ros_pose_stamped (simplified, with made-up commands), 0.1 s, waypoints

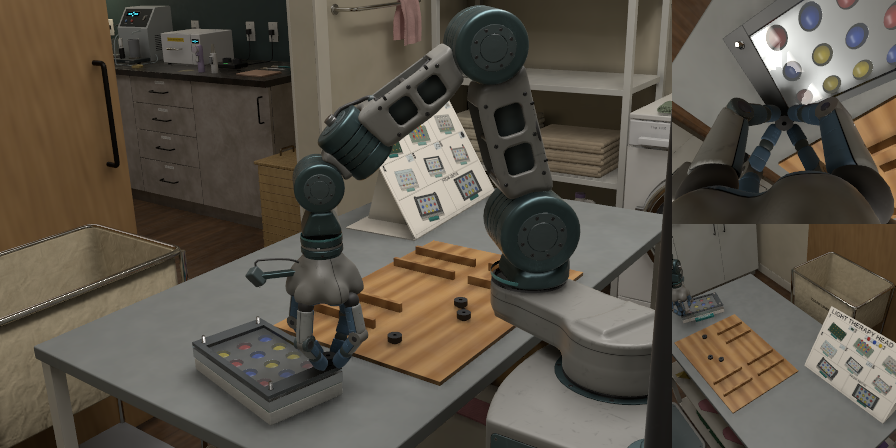R 431 148 71, 0 0 -100, 7 -100 0, 19, tips 0 -19 157, 20 0 156, 0 19 157, -19 0 157. Base. Camera -275 959 634, 61 -73 -32, -78 -63 -5
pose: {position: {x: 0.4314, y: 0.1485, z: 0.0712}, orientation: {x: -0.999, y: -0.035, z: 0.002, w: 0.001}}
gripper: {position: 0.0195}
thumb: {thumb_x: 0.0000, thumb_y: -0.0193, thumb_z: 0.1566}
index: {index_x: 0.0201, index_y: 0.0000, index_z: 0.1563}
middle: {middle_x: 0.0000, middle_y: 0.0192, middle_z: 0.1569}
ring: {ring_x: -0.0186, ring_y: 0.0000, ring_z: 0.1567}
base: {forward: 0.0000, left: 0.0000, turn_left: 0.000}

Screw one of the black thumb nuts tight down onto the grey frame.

pose: {position: {x: 0.4315, y: 0.1486, z: 0.0717}, orientation: {x: -0.977, y: 0.212, z: 0.002, w: 0.001}}
gripper: {position: 0.0053}
thumb: {thumb_x: 0.0000, thumb_y: -0.0129, thumb_z: 0.1536}
index: {index_x: 0.0098, index_y: 0.0000, index_z: 0.1514}
middle: {middle_x: 0.0000, middle_y: 0.0088, middle_z: 0.1520}
ring: {ring_x: -0.0083, ring_y: 0.0000, ring_z: 0.1517}
base: {forward: -0.0001, left: 0.0000, turn_left: -0.001}
